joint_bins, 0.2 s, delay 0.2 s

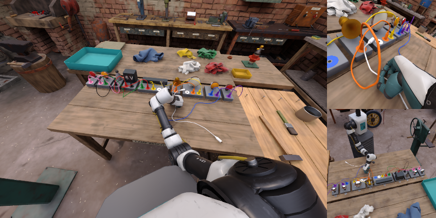R joints 28 -2 81 -40 -91 96, 550 -329 800, 31 -2 -95, -8 -100 0, 0, tips 18 40 106, 19 50 107, 6 43 65, -10 41 58, -21 41 53. Torso joints 297. Base. Camera 101 -34 1390, 57 -27 -78, -39 -92 3

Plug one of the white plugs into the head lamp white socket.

108 132 162 139 131 100 0 128 128 128 128 128 128 128 128 128 128 130 127 128 128 128 128 128 128 128
